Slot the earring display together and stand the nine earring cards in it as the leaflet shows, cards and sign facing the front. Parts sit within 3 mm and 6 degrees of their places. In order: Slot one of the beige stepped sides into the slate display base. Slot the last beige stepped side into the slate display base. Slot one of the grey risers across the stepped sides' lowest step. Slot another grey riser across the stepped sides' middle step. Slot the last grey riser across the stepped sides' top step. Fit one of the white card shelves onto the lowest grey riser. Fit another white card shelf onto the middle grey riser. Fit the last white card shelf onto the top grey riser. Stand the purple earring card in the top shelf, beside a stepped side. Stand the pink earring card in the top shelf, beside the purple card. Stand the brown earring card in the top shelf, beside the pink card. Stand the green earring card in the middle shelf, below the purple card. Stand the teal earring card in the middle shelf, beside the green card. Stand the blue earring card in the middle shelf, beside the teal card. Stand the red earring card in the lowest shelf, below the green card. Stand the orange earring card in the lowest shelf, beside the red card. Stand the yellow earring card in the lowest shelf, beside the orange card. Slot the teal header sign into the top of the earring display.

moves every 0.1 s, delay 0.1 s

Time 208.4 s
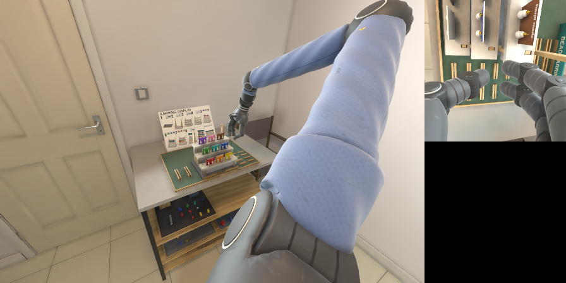C528 R532611481479597515455476586014t500481676i515518678m485517678e600485375 E438528

R484511545501501497500e469530541
R484512538501501497500e474534537
R485513532e474528531
R485512528502501498500
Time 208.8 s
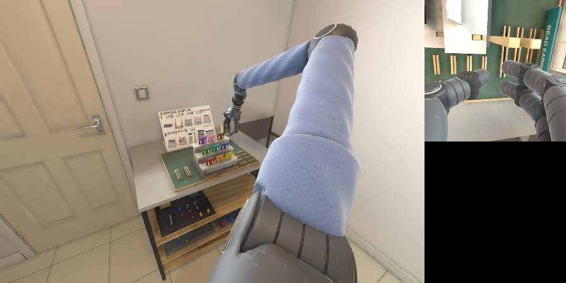C528 R526616501483597514454479586014t500481676i515518678m485517678e587494390 E438528

R486510524502501498500
R486510520
R487510519501500499500
R487511518501500499500
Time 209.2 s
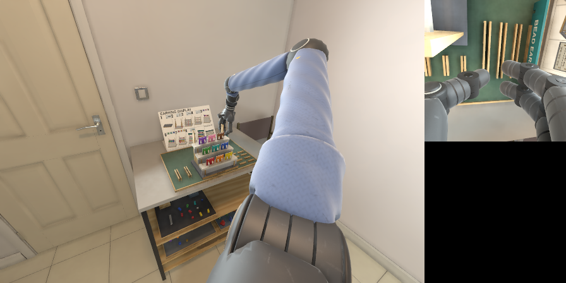C528 R520621512485598515455480587014t500481676i515518678m485517678e576502400 E438528

R487510517501500499500
R488508516501500499500
R488508515501501499500
R488508515501501499500
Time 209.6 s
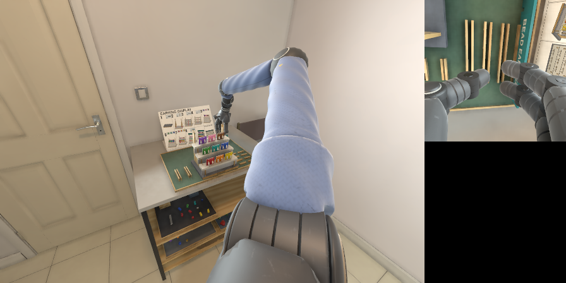C528 R515627521487598515454481587014t500481676i515518678m485517678e565507406 E438528

R488509515501500499500
R489510515501500499500
R489510515501500499500
R488510514501500499500e464513511
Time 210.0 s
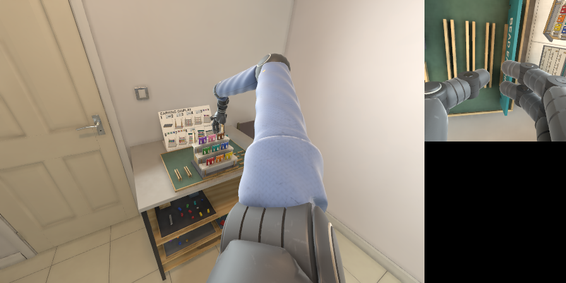C528 R510632528489598515455482587014t500481676i515518678m485517678e553512411 E438528

R490511512501500499500
R493512509
R496507504501500500500
R499501500
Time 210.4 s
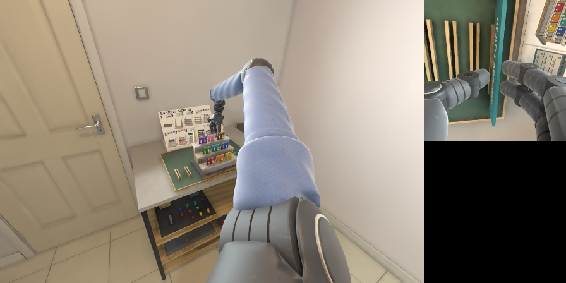C528 R506637534491598515454482587014t500481676i515518678m485517678e542515414 E438528

hold
hold
hold
hold
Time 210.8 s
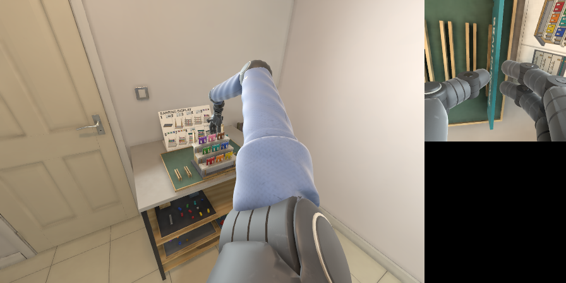C528 R505638535491598516454482587014t500481676i515518678m485517678e541516415 E438528

R500507499
R499515500500501500500
R499518501
R499514501
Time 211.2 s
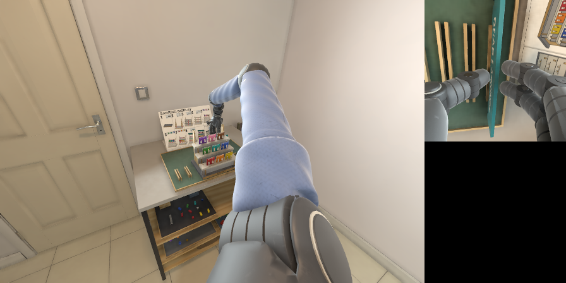C528 R504643536491598515455482588014t500481676i515518678m485517678e540519415 E438528

R500507499
R500500498
hold
Rt500503500i500496500m500497500
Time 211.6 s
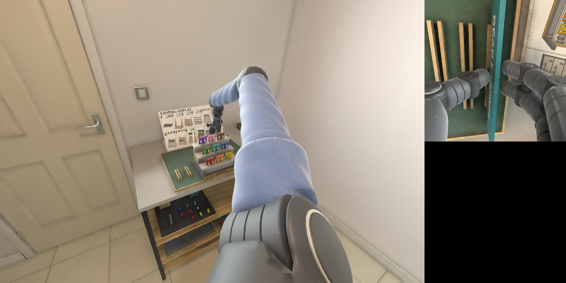C528 R504647536491598516455482588014t500481676i515518678m485517678e539521416 E438528

Rt500504500i500495500m500496500
hold
Rt500504500i500495500m500496500
Rt500504500i500495500m500496500
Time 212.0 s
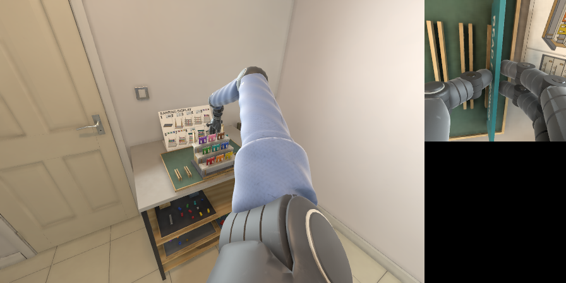C528 R504647536491598516455482588006t500485676i515513678m485514678e539522416 E438528

Ri500495500m500496500
Rt500499500i500500499m500499500
Rt500510496i500492496m500493497
Rt500520490i500484492m500486493
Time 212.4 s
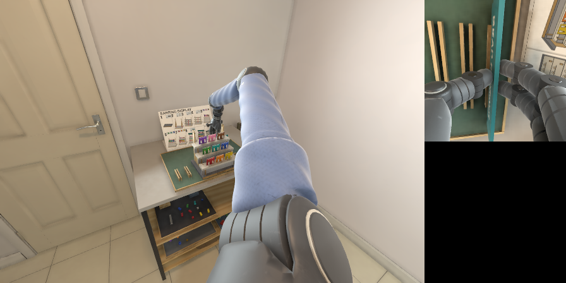C528 R504647536491598516455482588004t500485677i515512678m485512678e539522416 E438528

Rt500528485i500478490m500480490
hold
hold
Ri500479490
hold
R500496498
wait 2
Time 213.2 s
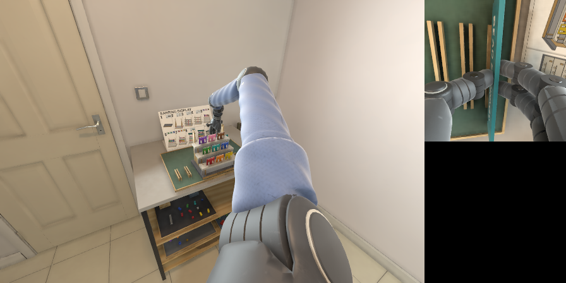C528 R504647536491598515455482588000t500488676i515510678m485510677e539522416 E438528

R501497498
hold
R501496498
R500492498
R500485497
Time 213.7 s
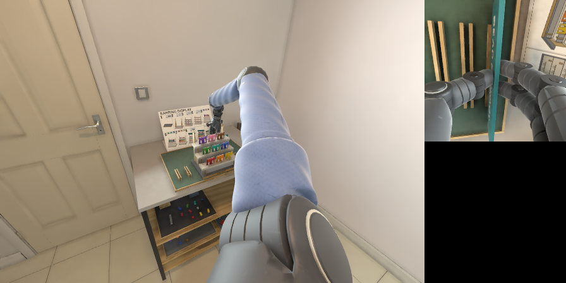C528 R504646536491598515455482588000t500488676i515510678m485510677e539521416 E438528

R499477493
R498471488499500499500
R496464480497500498500
R493460472496500498500
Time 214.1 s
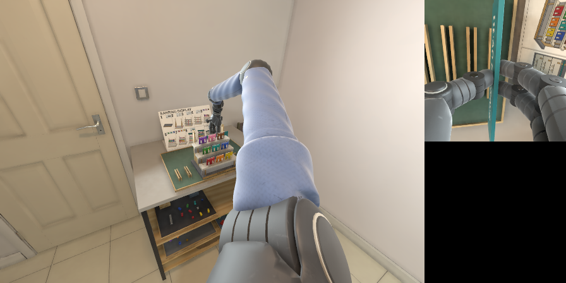C528 R504636533492599515455483588000t500488676i515510678m485511677e541516414 E438528

R492457468496500498500e499472490
R492457466496500498500e498471489
R492458466496500498500e497472489
R492459466496500498500e496474489
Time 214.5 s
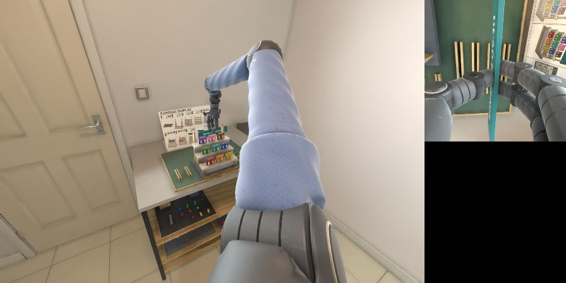C528 R500619520494599511454488588000t500488676i515510678m485511677e545501409 E438528

R492459466495500498500e495474487
R492459466495500498500
R492459466495500498500
R492459465495500498500
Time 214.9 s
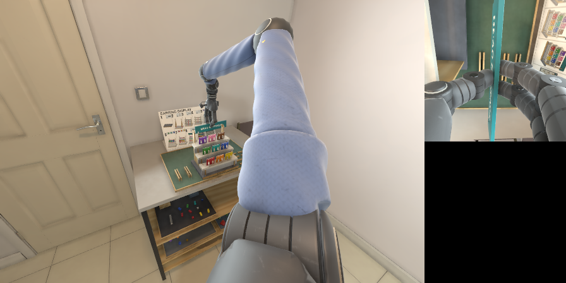C528 R497602506496600506454493588000t500488676i515510678m485511677e548488401 E438528

R492460464495500498500
R492462464495500497500
R495471465494500497500
R497483467494500497500e487487493
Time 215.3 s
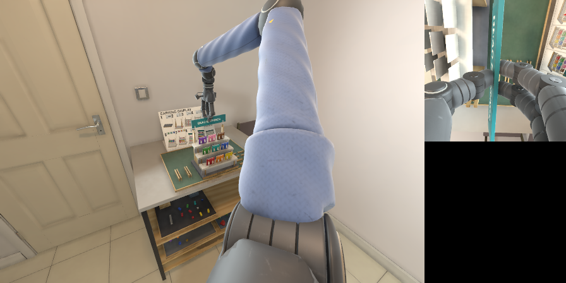C528 R494586491500600500454500589000t500488676i515510678m485511677e549476394 E438528

R499498477495500498500e489495499
R500505488496500499500
R501505495
R500501498
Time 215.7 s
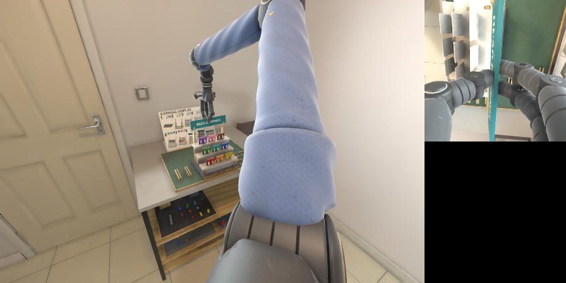C528 R494586483502600494454506588000t500488676i515510677m485511677e548471391 E438528

hold
hold
R501500498499500499500
R502502499498501499500
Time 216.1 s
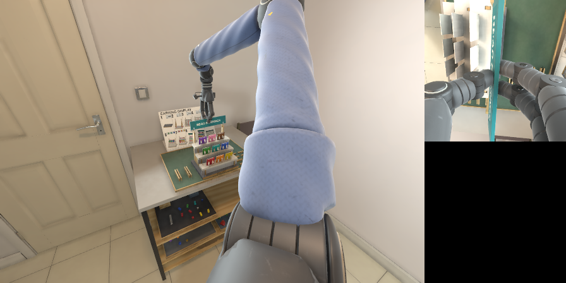C528 R493586483502600494454507588000t500488676i515510678m485511677e547471391 E438528

R501504499
R501505499
hold
hold
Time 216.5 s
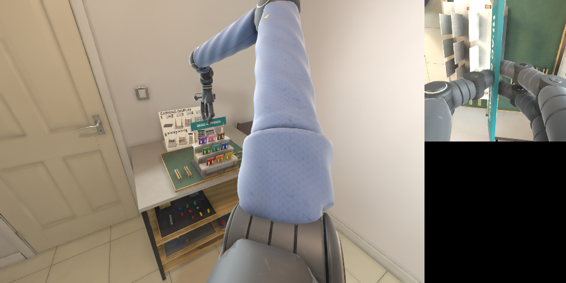C528 R494588483503600492455509589000t500488676i515510677m485511677e545473392 E438528

hold
R501496498
R501492498
R500492498
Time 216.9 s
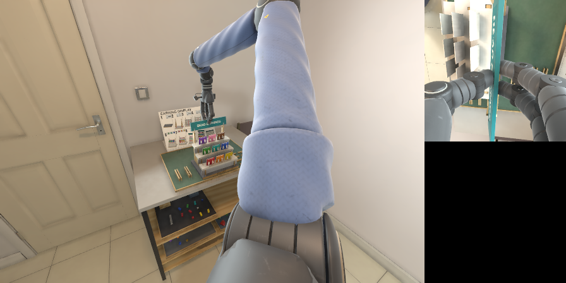C528 R494587483503600492455509589000t500488676i515510677m485511677e545472392 E438528

hold
hold
R501498498
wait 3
R501499498
hold
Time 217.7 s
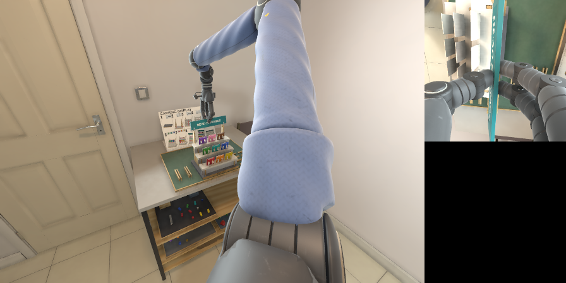C528 R494586483503600492455509589000t500488676i515510677m485511677e545472391 E438528

hold
hold
R500500498
R499502498
R500504499
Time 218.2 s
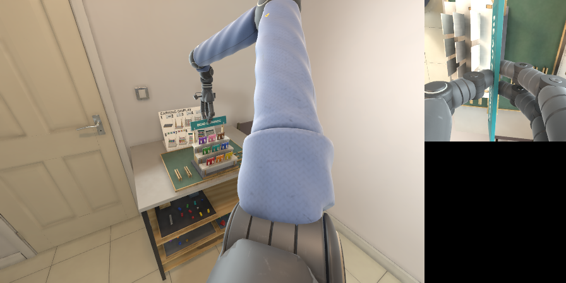C528 R494587483503600492455509589000t500488676i515510677m485511677e545472392 E438528

R500504499
R501503498
hold
hold
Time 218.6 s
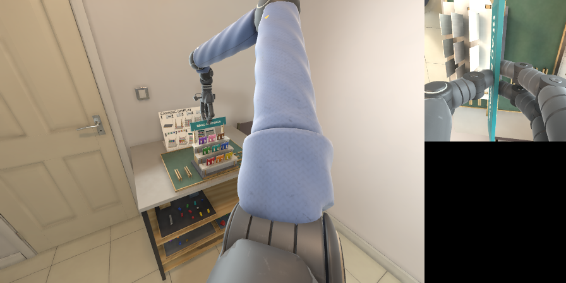C528 R494588483503600492455509589000t500488675i515510677m485511677e545473393 E438528

hold
R501498498
R501493498
R500493498
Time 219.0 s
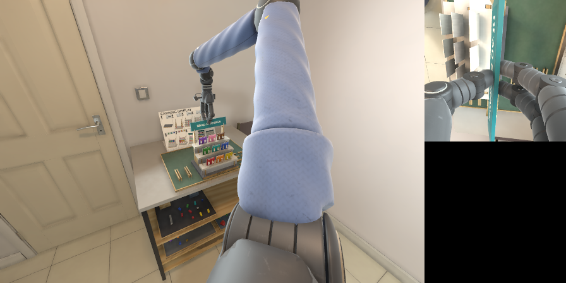C528 R494588483503600492455509589000t500488675i515510677m485511677e545473393 E438528

hold
hold
hold
R501500498
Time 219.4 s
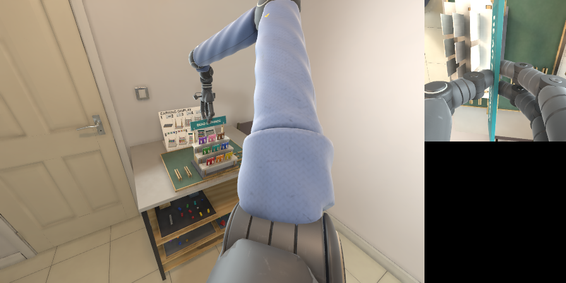C528 R494587483503600492455509589000t500488675i515510677m485511677e545472392 E438528

R502501498
R501503499
R501504499
R500502498
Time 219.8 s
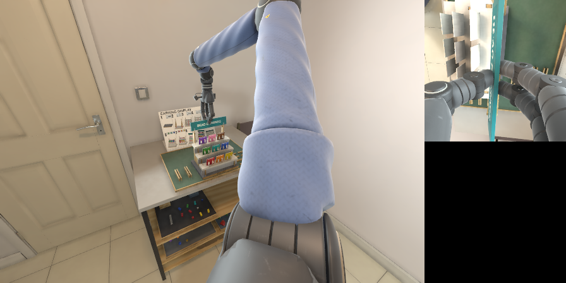C528 R494588483503600492455509589000t500488675i515510677m485511677e546473392 E438528

hold
R501502498
hold
R501501498
R501497498
